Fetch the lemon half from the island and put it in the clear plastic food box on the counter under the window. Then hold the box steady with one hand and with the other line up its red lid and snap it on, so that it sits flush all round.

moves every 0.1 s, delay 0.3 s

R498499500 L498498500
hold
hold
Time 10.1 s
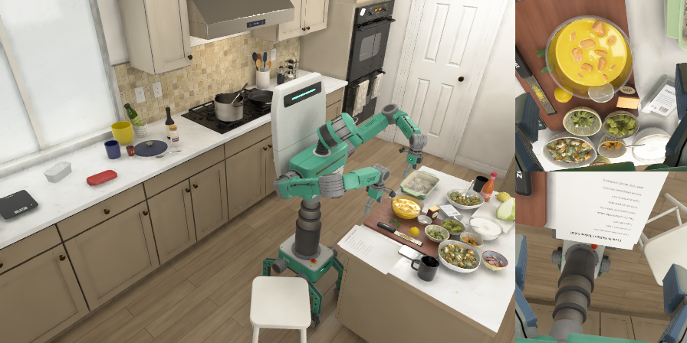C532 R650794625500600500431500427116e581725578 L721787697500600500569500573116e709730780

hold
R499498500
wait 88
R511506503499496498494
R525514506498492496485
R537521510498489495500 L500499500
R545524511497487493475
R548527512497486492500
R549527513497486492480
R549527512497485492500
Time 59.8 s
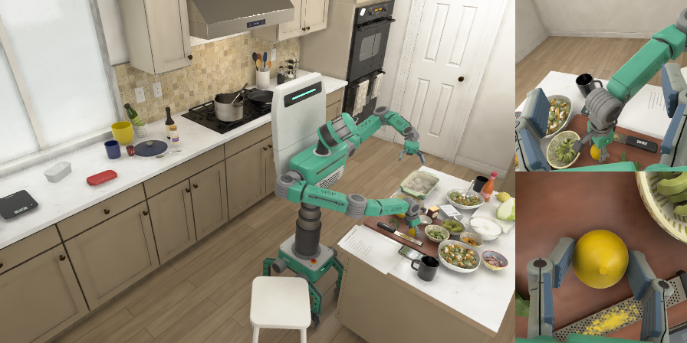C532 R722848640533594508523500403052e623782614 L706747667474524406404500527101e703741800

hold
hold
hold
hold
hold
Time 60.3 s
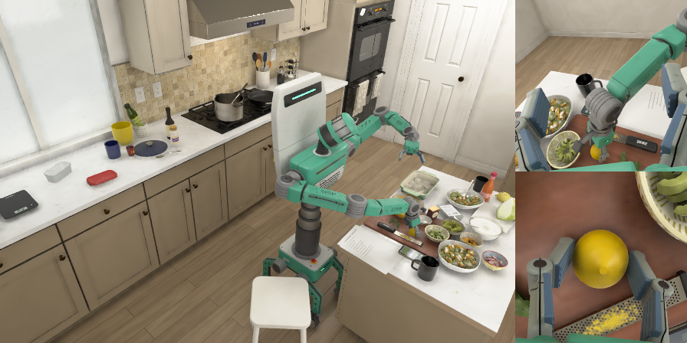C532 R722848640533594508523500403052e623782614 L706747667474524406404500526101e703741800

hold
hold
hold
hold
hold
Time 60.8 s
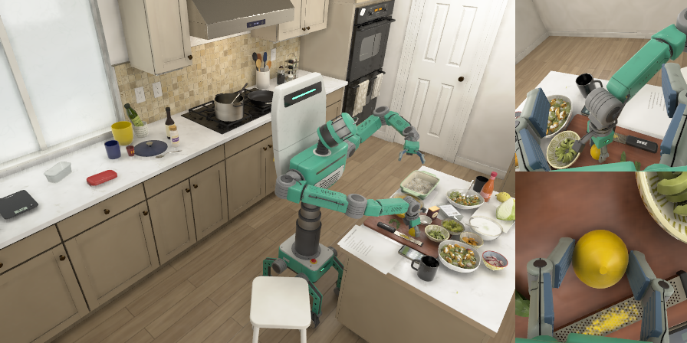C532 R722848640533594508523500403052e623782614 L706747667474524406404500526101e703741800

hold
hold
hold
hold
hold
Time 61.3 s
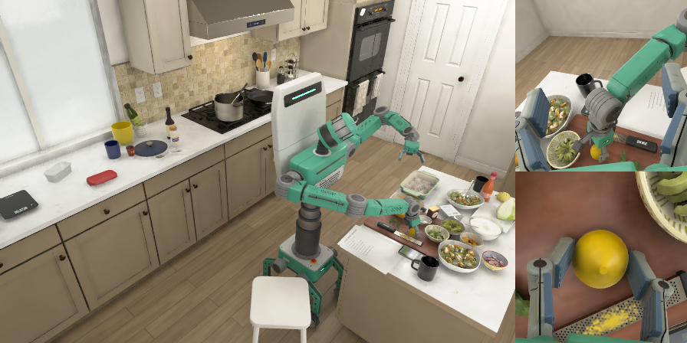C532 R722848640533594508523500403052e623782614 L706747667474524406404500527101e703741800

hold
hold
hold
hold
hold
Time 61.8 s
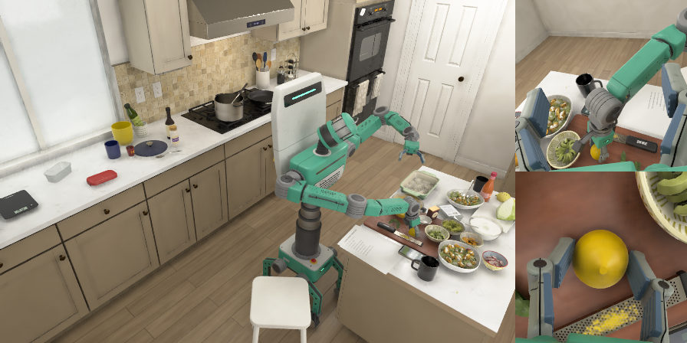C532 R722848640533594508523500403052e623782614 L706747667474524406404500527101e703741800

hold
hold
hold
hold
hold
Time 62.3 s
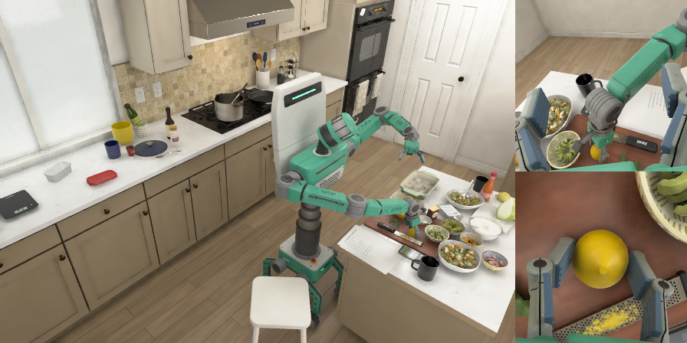C532 R722848640533594508523500403052e623782614 L706747667474524406404500527101e703741800

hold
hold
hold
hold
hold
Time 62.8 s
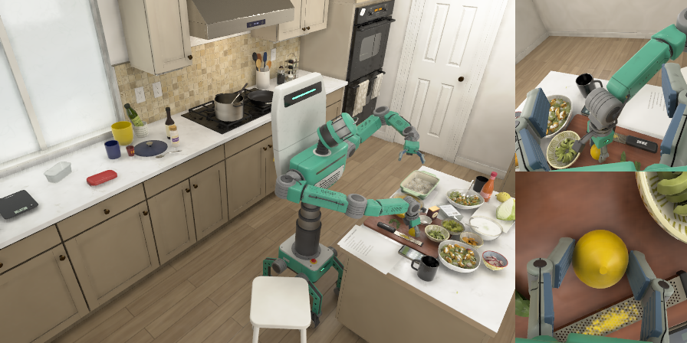C532 R722848640533594508523500403052e623782614 L706747667474524406404500526101e703741800

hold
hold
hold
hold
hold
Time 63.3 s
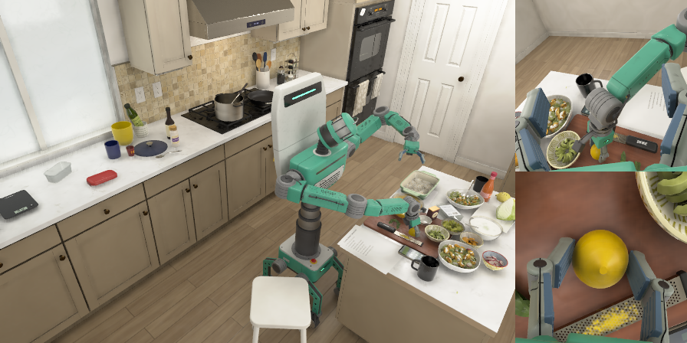C532 R722848640533594508523500403052e623782614 L706747667474524406404500526101e703741800

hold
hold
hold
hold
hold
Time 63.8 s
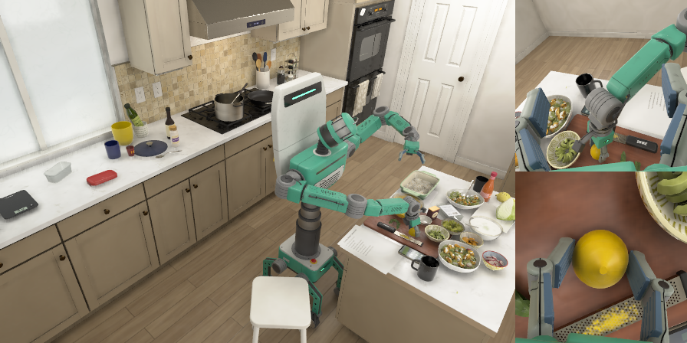C532 R722848640533594508523500403052e623782614 L706747667474524406404500526101e703741800

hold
R498499500500500499503
hold
R498500500
hold
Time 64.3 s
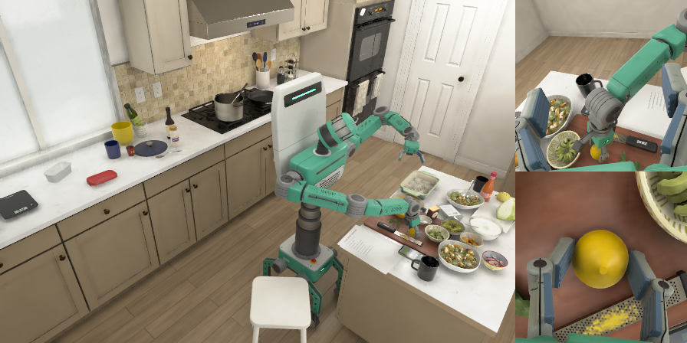C532 R722848640533594508523500403052e623782614 L706747667474524406404500526101e703741800

R498500500500501500497
hold
hold
hold
R498500500
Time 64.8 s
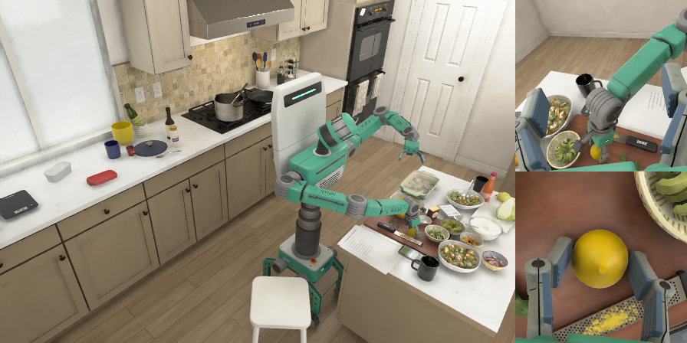C532 R722848640534594508523500403055e623782614 L706747667474524406404500527101e703741800

hold
hold
hold
hold
hold
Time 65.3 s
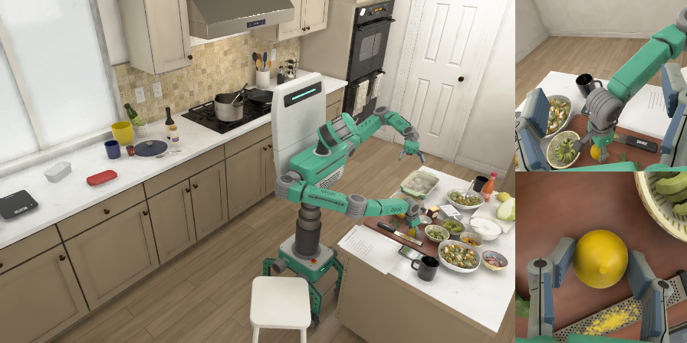C532 R722848640534594508522500403051e623782614 L706747667474524406404500527101e703741800

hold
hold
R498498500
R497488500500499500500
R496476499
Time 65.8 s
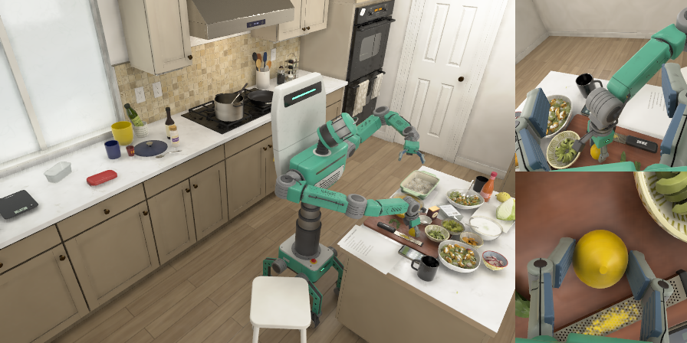C532 R722848640534594508522500403051e623782614 L706747667474524406404500526101e703741800

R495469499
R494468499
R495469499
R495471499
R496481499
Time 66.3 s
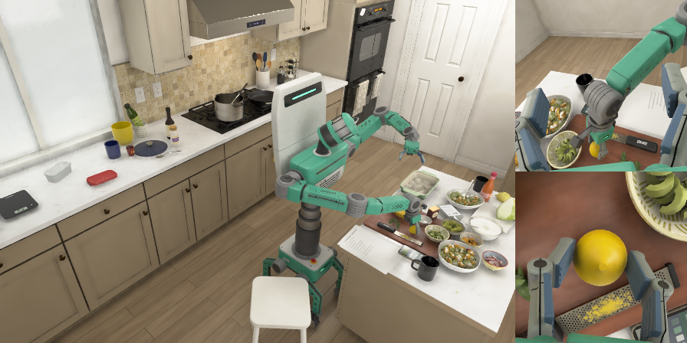C532 R722842640534594508523500403051e622777611 L706747667474524406404500527101e703741800

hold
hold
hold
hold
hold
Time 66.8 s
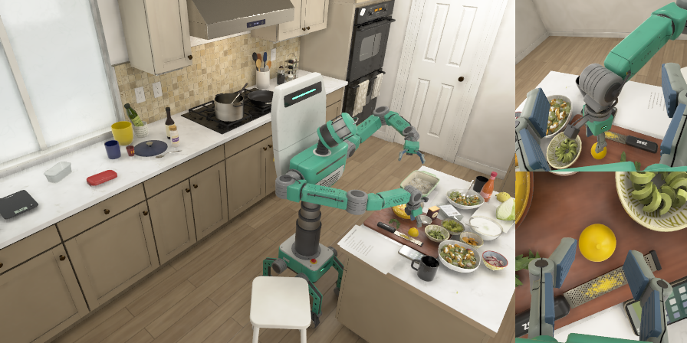C532 R720829639534594508523500403049e621771608 L706747667474524406404500527101e703741800

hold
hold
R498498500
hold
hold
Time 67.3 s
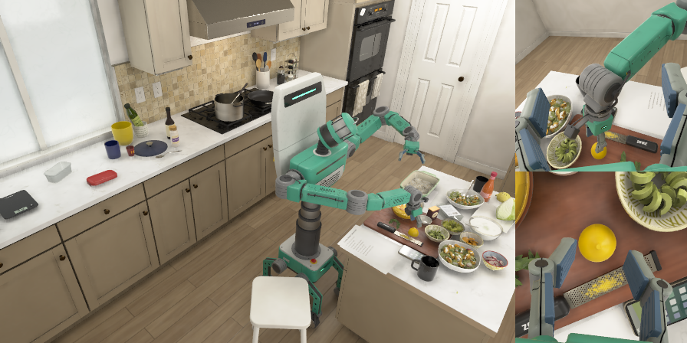C532 R720830639533594508523500403049e621771608 L706747667474524406404500526101e703741800

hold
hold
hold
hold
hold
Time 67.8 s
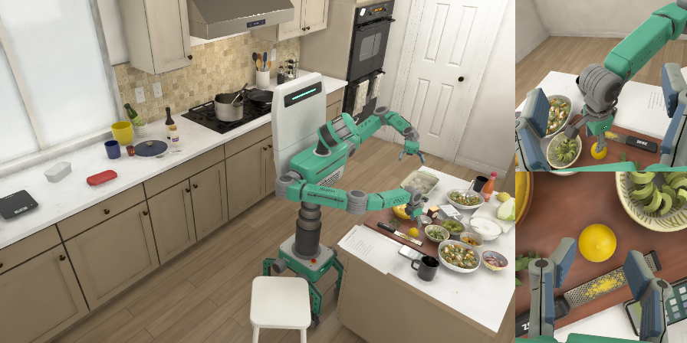C532 R720830639533594508523500403049e621771608 L706747667474524406404500526101e703741800

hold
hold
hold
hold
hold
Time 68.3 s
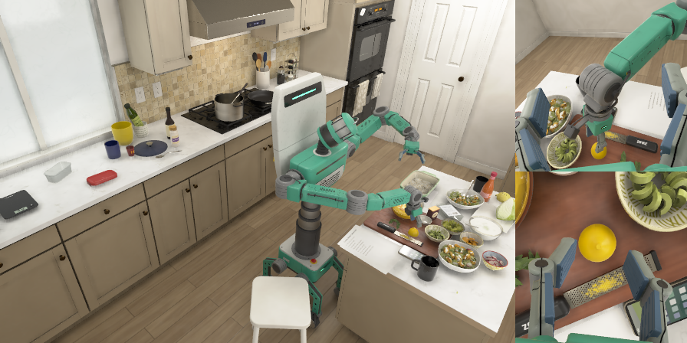C532 R720830639533594508523500403049e621771608 L706747667474524406404500527101e703741800

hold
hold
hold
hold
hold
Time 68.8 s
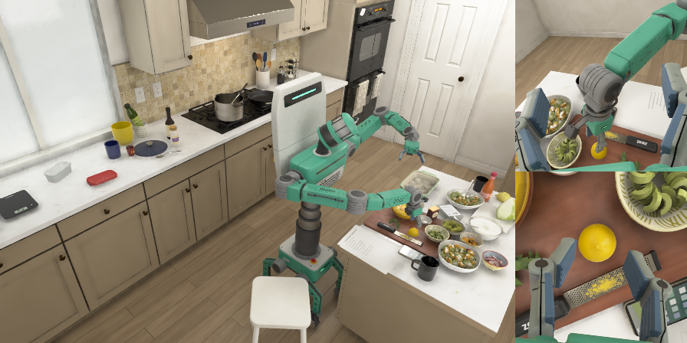C532 R720830639533594508523500403049e621771608 L706747667474524406404500527101e703741800

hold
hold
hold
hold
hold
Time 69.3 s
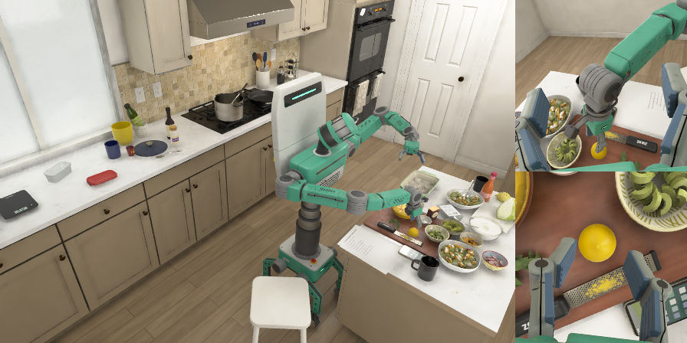C532 R720830639533594508523500403049e621771608 L706747667474524406404500526101e703741800

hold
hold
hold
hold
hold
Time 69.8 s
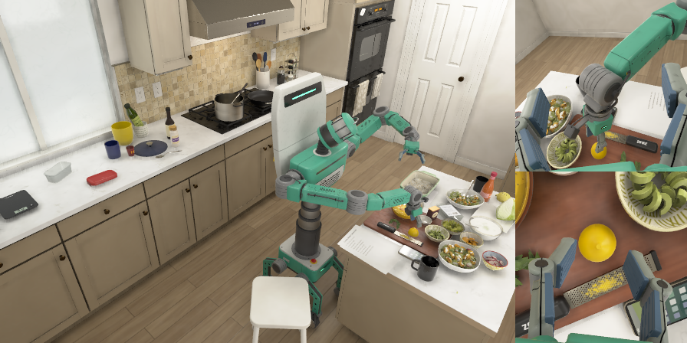C532 R720830639533594508523500403049e621771608 L706747667474524406404500526101e703741800

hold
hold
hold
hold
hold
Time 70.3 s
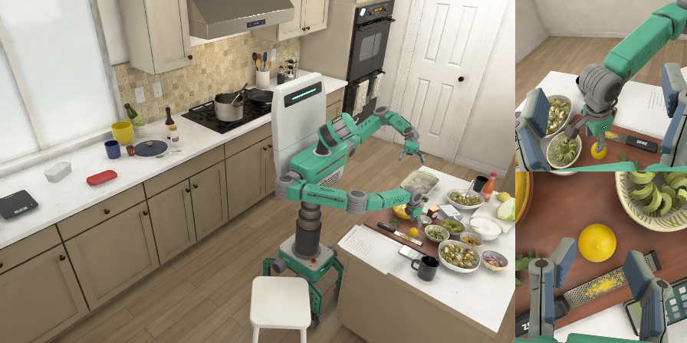C532 R720830639533594508523500403049e621771608 L706747667474524406404500526101e703741800

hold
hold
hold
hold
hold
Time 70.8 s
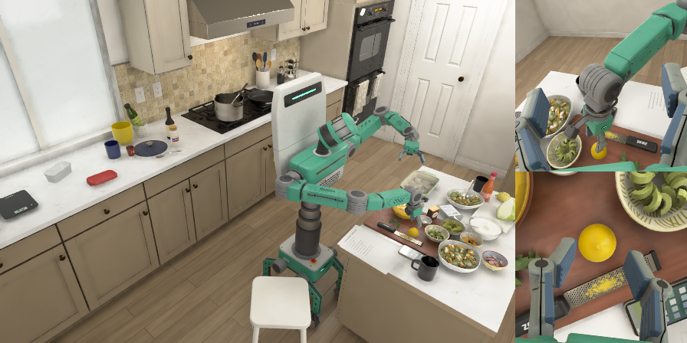C532 R720830639533594508523500403049e621771608 L706747667474524406404500527101e703741800

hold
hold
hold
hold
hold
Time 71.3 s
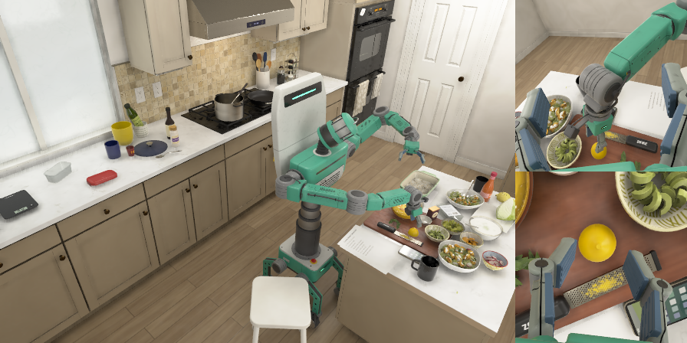C532 R720830639533594508523500403049e621771608 L706747667474524406404500526101e703741800

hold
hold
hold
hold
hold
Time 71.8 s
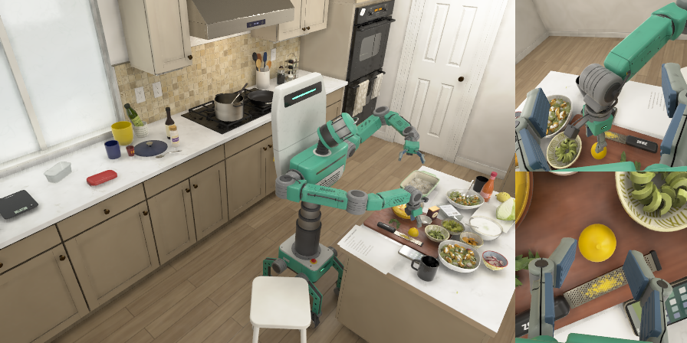C532 R720830639533594508523500403049e621771608 L706747667474524406404500527101e703741800

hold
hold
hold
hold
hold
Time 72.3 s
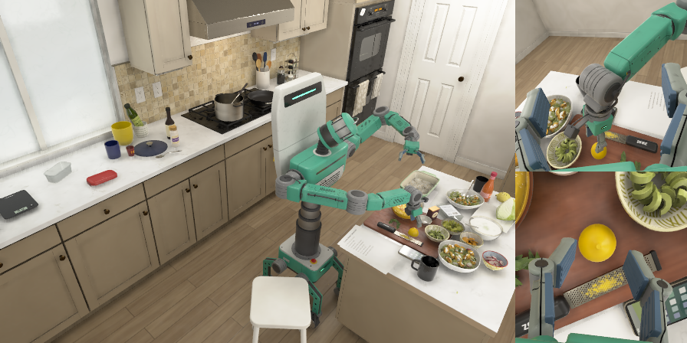C532 R720830639533594508523500403049e621771608 L706747667474524406404500527101e703741800

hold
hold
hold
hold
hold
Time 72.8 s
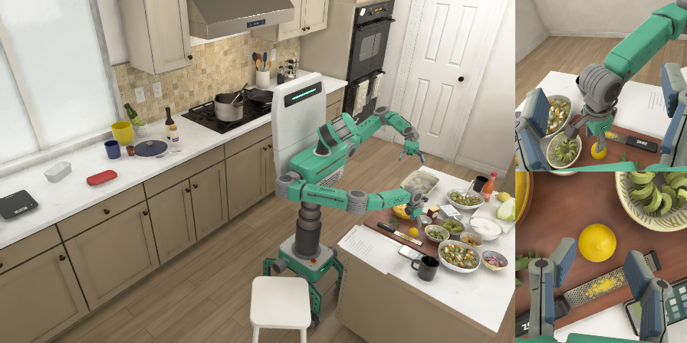C532 R720830639533594508523500403049e621771608 L706747667474524406404500527101e703741800

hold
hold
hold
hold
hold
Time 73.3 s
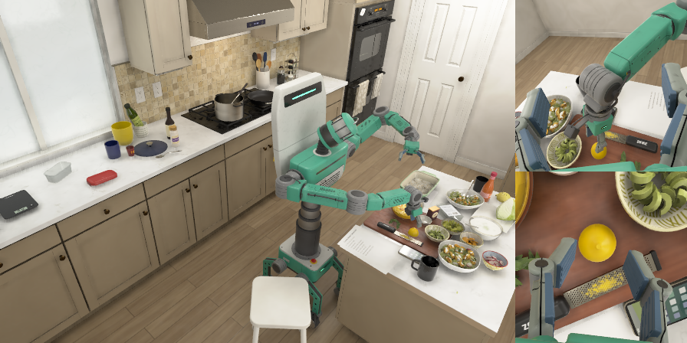C532 R720830639533594508523500403049e621771608 L706747667474524406404500527101e703741800

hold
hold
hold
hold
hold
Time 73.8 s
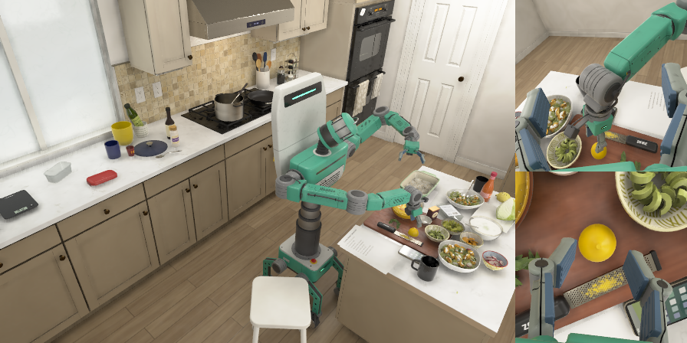C532 R720830639533594508523500403049e621771608 L706747667474524406404500527101e703741800

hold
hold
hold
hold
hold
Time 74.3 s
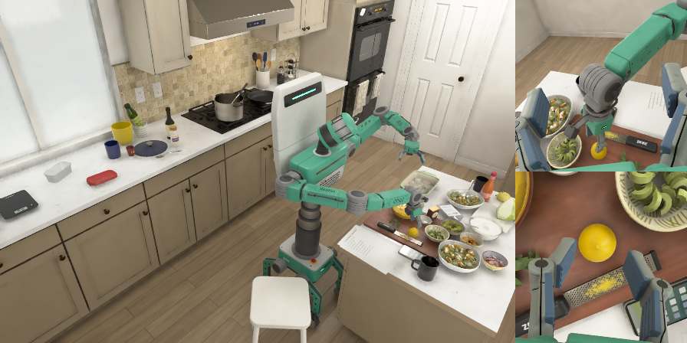C532 R720830639533594508523500403049e621771608 L706747667474524406404500527101e703741800

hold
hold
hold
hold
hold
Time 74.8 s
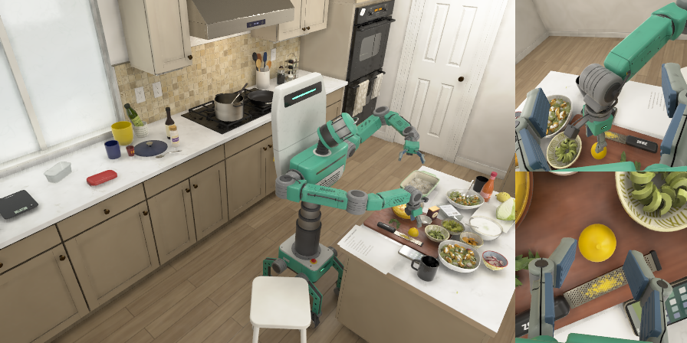C532 R720830639533594508523500403049e621771608 L706747667474524406404500527101e703741800

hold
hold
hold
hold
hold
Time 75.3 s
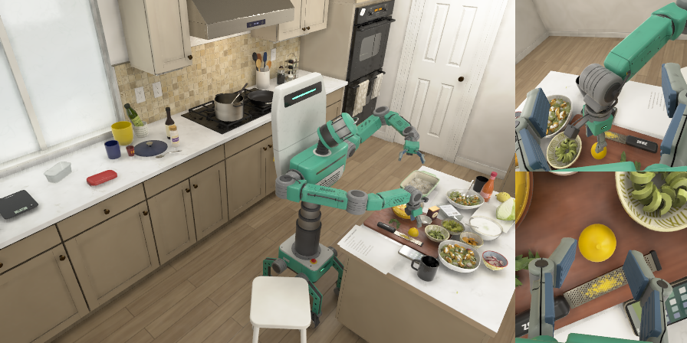C532 R720830639533594508523500403049e621771608 L706747667474524406404500527101e703741800

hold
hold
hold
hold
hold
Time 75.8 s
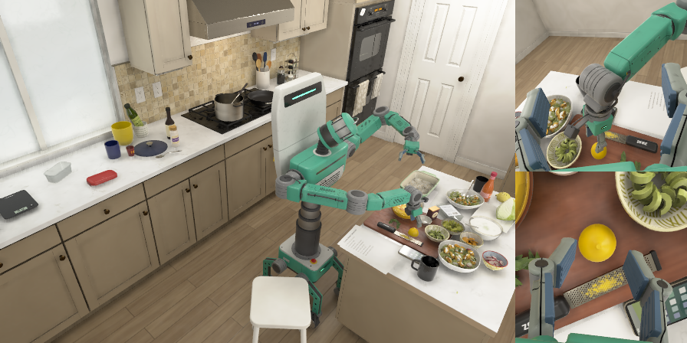C532 R720830639533594508523500403049e621771608 L706747667474524406404500527101e703741800

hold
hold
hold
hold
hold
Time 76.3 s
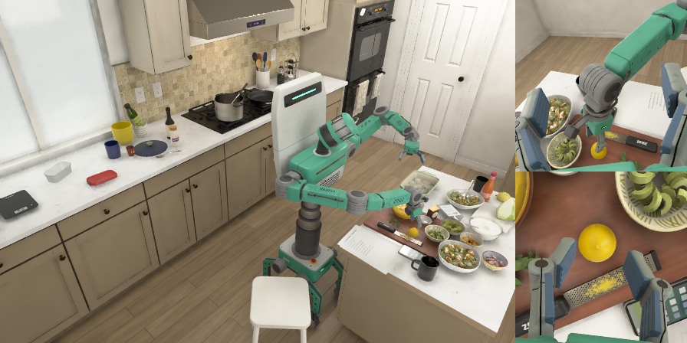C532 R720830639533594508523500403049e621771608 L706747667474524406404500526101e703741800

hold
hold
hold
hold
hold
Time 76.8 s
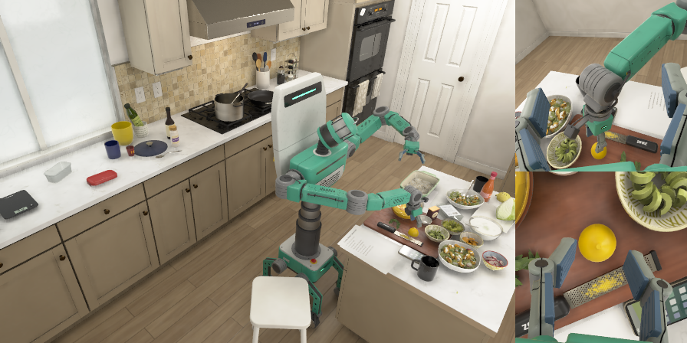C532 R720830639533594508523500403049e621771608 L706747667474524406404500527101e703741800

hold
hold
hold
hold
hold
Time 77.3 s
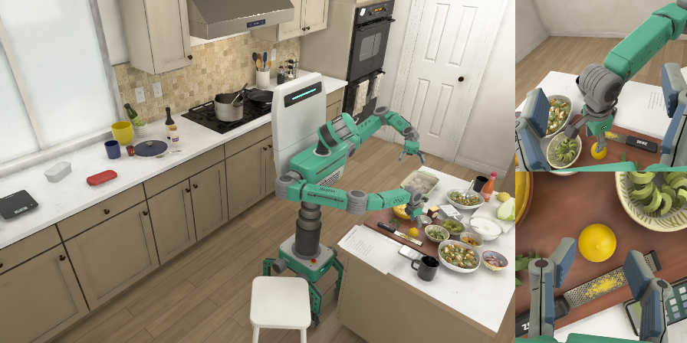C532 R720830639533594508523500403049e621771608 L706747667474524406404500527101e703741800

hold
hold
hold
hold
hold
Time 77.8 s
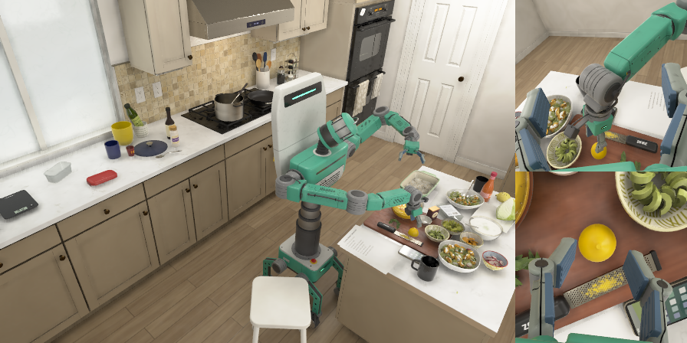C532 R720830639533594508523500403049e621771608 L706747667474524406404500527101e703741800

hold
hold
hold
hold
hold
